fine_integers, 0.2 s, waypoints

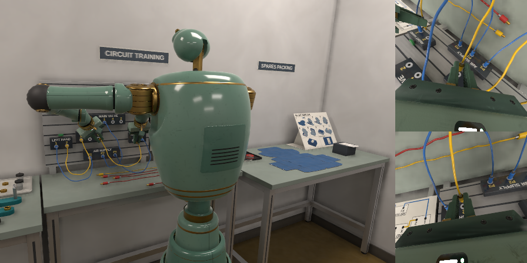R 499 105 164, 52 -2 -85, 0 100 -2, 12. L 498 297 191, 50 -50 -70, 0 81 -58, 12. Base. Camera -888 559 523, 84 -51 -20, -51 -86 5
49858,10460,16419,-141,25943,-287,1176,49837,29651,19102,-2120,25057,-8026,1178,0,0,0

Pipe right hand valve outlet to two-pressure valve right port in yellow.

51194,10392,16013,-99,25920,-276,4,51190,29058,18564,-2124,25057,-8013,0,2,0,-2
